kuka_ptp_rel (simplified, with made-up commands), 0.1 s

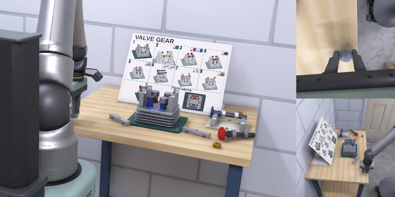R joints -20 31 -3 113 3 37 105, 490 143 38, 0 0 -100, -100 0 0, 30. Torso joints 518. Camera -808 -461 545, 92 24 -29, 28 -96 8

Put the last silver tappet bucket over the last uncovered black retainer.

PTP_REL {A1 2.00, A2 -0.83, A3 -0.33, A4 -1.25, A5 0.04, A6 2.11, A7 -2.28}
GRIP(0.0)
